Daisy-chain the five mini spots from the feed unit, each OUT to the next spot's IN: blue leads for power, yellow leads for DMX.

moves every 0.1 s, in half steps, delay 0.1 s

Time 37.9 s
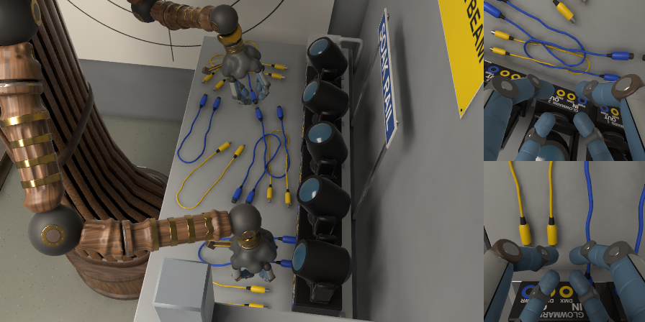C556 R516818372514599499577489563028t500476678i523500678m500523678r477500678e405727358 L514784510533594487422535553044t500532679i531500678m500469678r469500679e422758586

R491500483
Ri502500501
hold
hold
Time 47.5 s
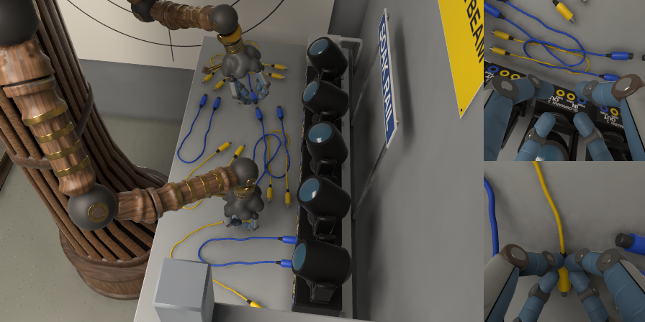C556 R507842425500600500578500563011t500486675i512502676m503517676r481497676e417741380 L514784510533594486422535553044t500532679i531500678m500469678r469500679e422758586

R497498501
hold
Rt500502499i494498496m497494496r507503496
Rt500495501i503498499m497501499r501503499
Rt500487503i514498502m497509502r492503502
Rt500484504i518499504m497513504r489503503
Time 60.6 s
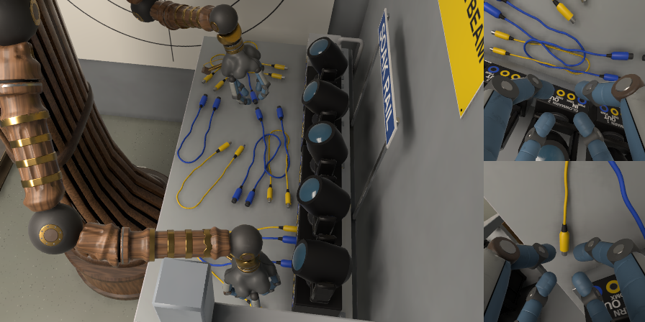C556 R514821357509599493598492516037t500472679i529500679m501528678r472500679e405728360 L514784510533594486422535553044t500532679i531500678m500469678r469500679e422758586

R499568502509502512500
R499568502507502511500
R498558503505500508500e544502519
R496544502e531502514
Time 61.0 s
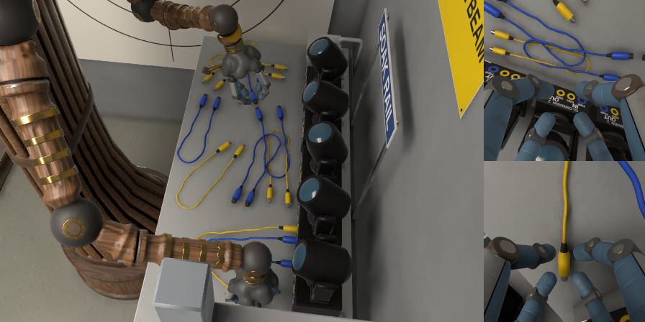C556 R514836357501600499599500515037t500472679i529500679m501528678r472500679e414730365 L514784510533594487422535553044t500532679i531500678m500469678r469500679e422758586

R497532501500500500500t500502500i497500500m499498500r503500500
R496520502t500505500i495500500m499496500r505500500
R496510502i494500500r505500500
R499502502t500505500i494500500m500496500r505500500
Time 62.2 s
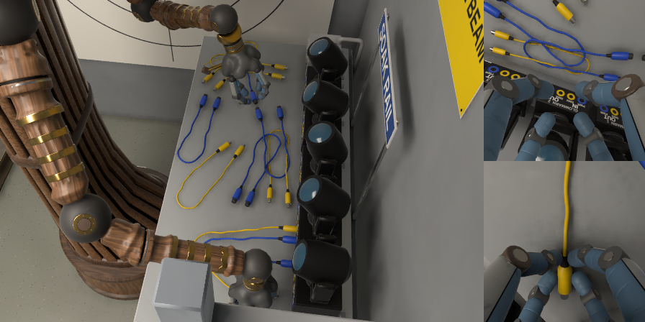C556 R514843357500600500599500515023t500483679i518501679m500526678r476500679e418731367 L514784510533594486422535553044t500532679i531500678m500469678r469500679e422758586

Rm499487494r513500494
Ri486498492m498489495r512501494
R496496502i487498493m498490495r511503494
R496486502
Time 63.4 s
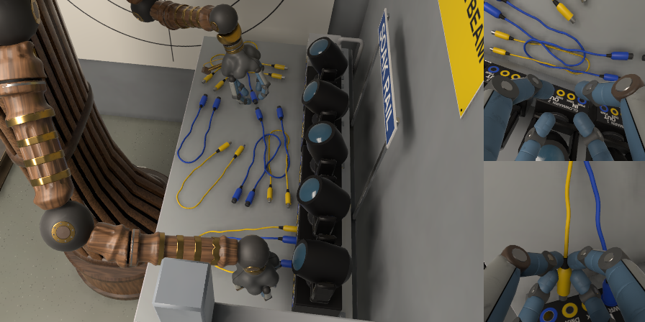C556 R518825370510598518586482548016t500485677i516503677m502521676r480497676e410728361 L514783510533594486422535553044t500532679i531500678m500469678r469500679e422758586

R527518525522480490500
R522518511512490496500
R514512504
hold
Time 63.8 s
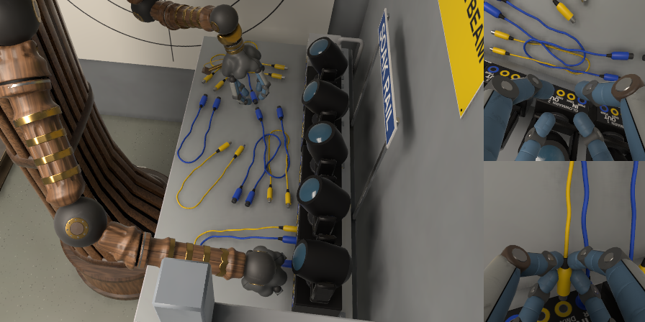C556 R524829375512594533577470556016t500485677i516503677m502521676r480497676e417729364 L514784510533594487422535553044t500532679i531500678m500469678r469500679e422758586

hold
hold
hold
hold
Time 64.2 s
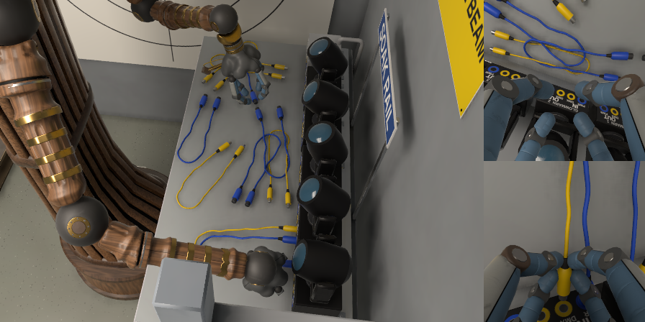C556 R524829375512594533578470556016t500485677i516503677m502521676r480497676e418729365 L514784510533594486422535553044t500532679i531500678m500469678r469500679e422758587

R507504500498496492500
R515506498497492486500
R515504498498492487500
R515500498498496492500
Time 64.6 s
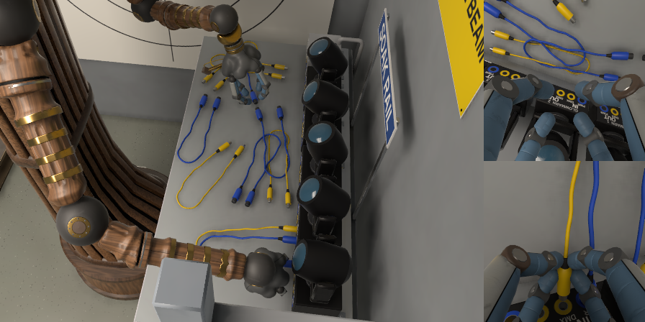C556 R527831374517593532573466559016t500485677i516503677m502521676r480497676e417730365 L514784510533594486422535553044t500532679i531500678m500469678r469500679e422758586

R513498498
R512496500499500497500
R509496501
R508498502
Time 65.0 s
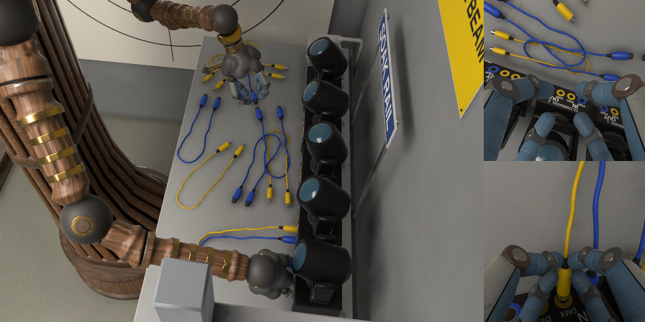C556 R530831374519593532572464560016t500485677i516503677m502521676r480497676e419729366 L514784510533594486422535553044t500532679i531500678m500469678r469500679e422758586

R506498501
R506496501
hold
hold
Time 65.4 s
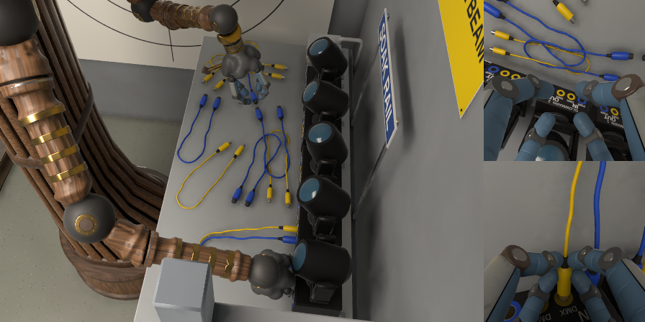C556 R532831373519593532572465560016t500485677i516502678m503521676r481496676e421729367 L514784510533594486422535553044t500532679i531500678m500469678r469500679e422758586

R502496501500502493500t500511494i482498489m496486493r514504493
R502494501499504486500t500520487i468498478m496473483r527504483
R499492502499506483500t500529478i457498464m496462471r539504470
R499490502499506483500t500529478m496462471e465514500
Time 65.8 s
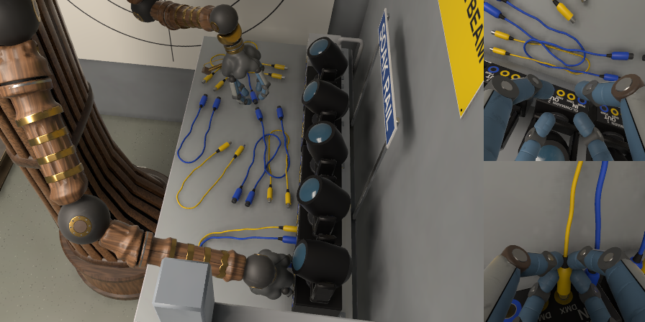C556 R532831373525592531570460559014t500486677i514503677m504519675r483495675e417731367 L514784510533594486422535553044t500532679i531500678m500469678r469500679e422758586

R503488499500506484500m496463471r536506471e471512501
R507490497499506486500
R507490497t500527480i461494467
R512486496500502496500
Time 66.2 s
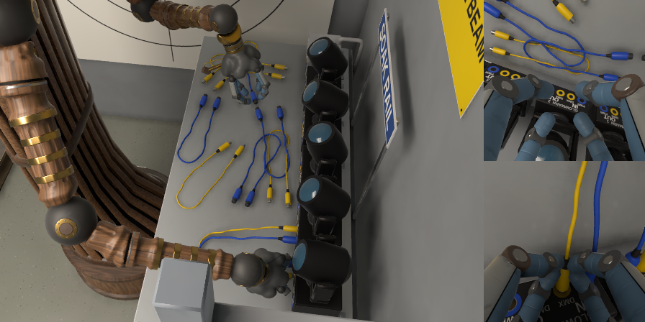C556 R532830374535589530568454557011t500487676i512506676m504517675r487493674e410734368 L514784510533594486422535553044t500532679i531500678m500469678r469500679e422758586

R516486493
R518486492
R520486493
R519488495
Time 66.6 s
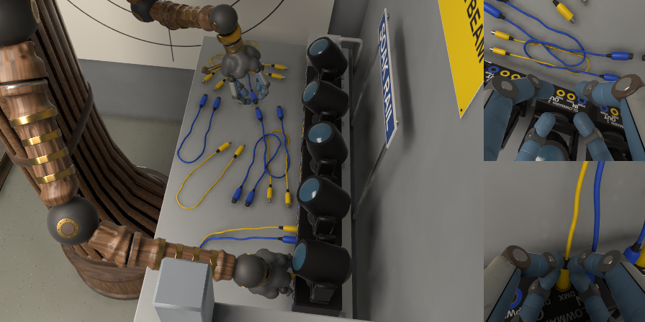C556 R534829373535589531568454557010t500487676i512505676m505517675r488492673e411734367 L514784510533594486422535553044t500532679i531500678m500469678r469500679e422758586

R522490494
R525490494
R525490494
hold
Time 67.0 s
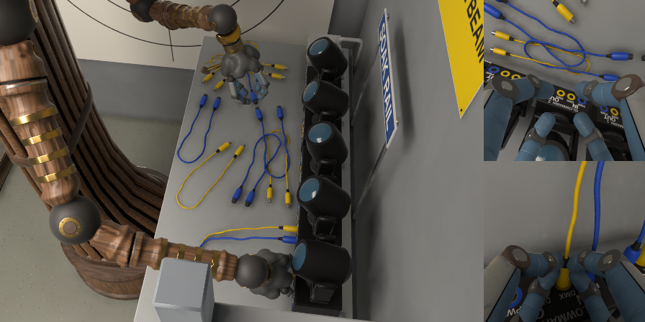C556 R534828373534589531568454557010t500486676i513504676m505516674r488491673e413733367 L513783510533593486423535553044t500532679i531500678m500469678r469500679e422758586

hold
R512494496t500525482i464496471m496469476r529505477 L501506517501504503500
R503494499t500511492i481496487m496483490r514504491 L504512537504508505500
R497496501t500495500i504496499m496502501r495504502 L505522566508514510500
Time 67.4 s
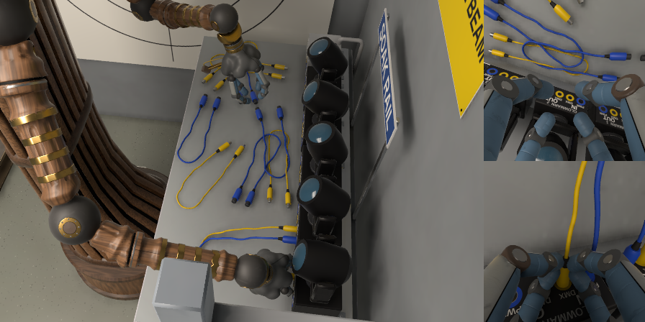C556 R534828373534589531568454557010t500486676i513504676m505516674r488491673e413733367 L514784512531594487423533555044t500532679i531500678m500469678r469500679e422758587

R495496504t500489503i512496503m496509505r487504506 L503532588510520515500
R495498504t500489503i514496503m496509504r488504505 L504536603513522517500
R493498503t500490503i513496504m496509504r490504504 L503536604513522517500
R491490499t500492501i510499502m498509501r490506502 L501534603512522514500
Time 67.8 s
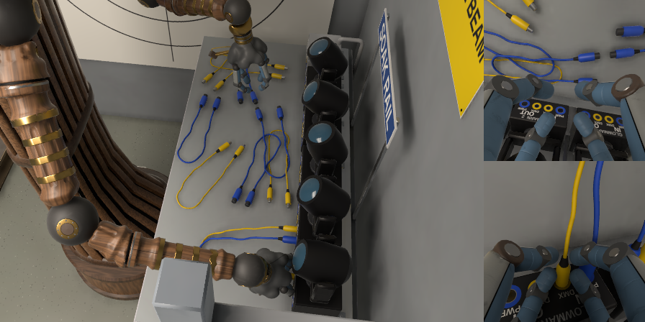C556 R534828373536588530568453557028t500475679i524500678m501523678r477495678e410734368 L516792532519598491429520568044t500532679i531500678m500469678r469500679e424753600

R485478498498502499500t500495500i505500501r493505501 L502536606512522512500
R474462501493504500500t500498500i502501500m500504500r496503500e467496485 L502538606511522509500
R464450509486508503500t500501500i499500500m501500500r500501500 L503536604508522507500
R461448530480516507500m500499500 L504534603504520505500
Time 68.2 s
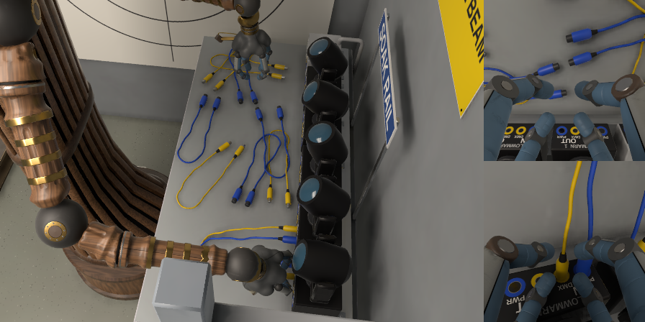C556 R530823372537590525570456557041t500469679i530500679m500530679r470500679e404734366 L516801555510599497441509580044t500532679i531500678m500469678r469500679e424746614

R466454554478526510500 L504534595502518501500
R482472580483538513500 L502526571500514500500
R500490602489550514500 L500516547500508500500
R509502615493556516500 L501508522
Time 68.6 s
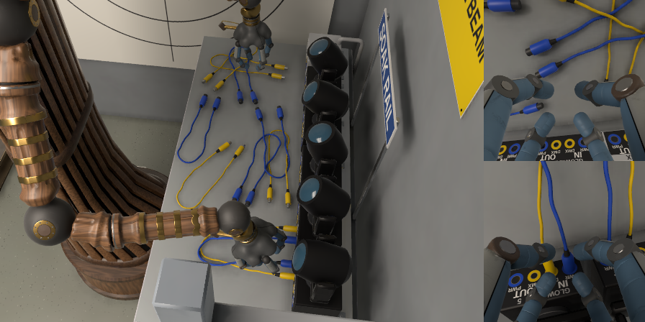C556 R524815385533594504584468543039t500471679i529500679m500529679r471500679e397738369 L517807573509600497452507587044t500532679i531500678m500469678r469500679e420741625

R511506614494558518500
R511506607497556517500e581526571
R508506600500552516500e582510558
R506504599501552514500e584496543
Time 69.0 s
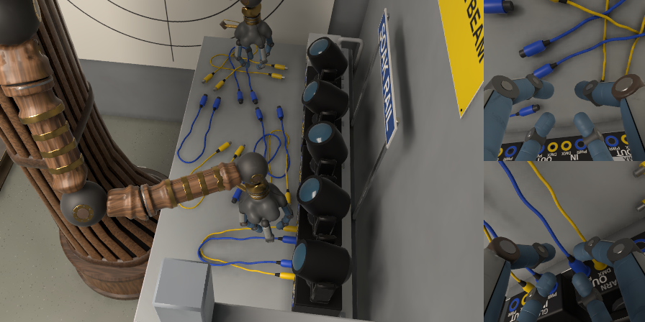C556 R526816408519598490598481504039t500471679i529500679m500529679r471500679e410747385 L517808574508600497452507588044t500532679i531500678m500469678r469500679e419740626

R507502602503554511500e592478522
R510500604502556508500e596466515
R511502607502558504500e583480540
R509504610503558502500e564500568
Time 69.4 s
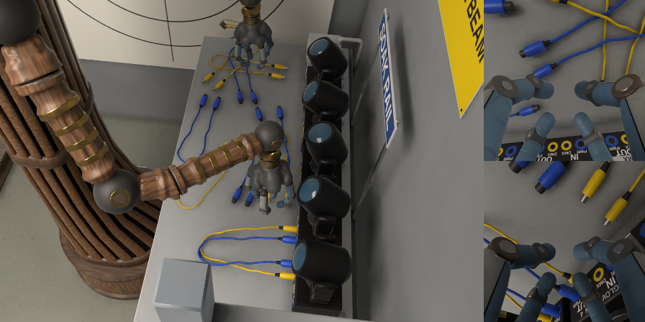C556 R528816431506599486592489463039t500471679i529500679m500529679r471500679e429743391 L517808574509600497452507587044t500532679i531500678m500469678r469500679e419740626

R508506607502558501500e553506578
R506508592501550498500e545502569
R502508567501536498500
R502504536501520498500
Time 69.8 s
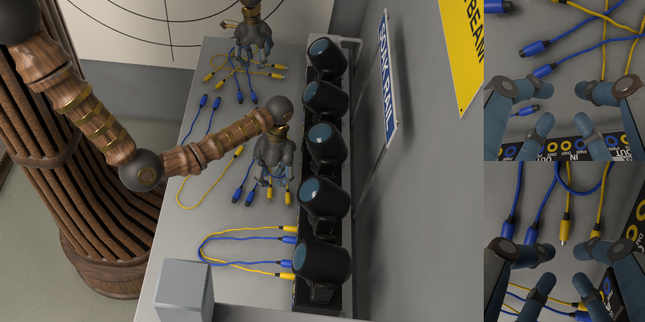C556 R530818453499599485570490429039t500471679i529500679m500529679r471500679e441743407 L517808575509600497452507587044t500532679i531500678m500469678r469500679e419740626

R498500511501508498500
R498498499
hold
hold
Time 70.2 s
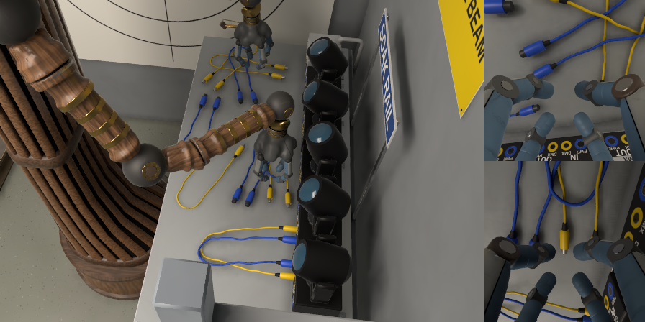C556 R530819456499599485565490425039t500471679i529500679m500529679r471500679e443743411 L517808574509600497452507587044t500532679i531500678m500469678r469500679e419740626

hold
hold
R498498496 L498496496
hold
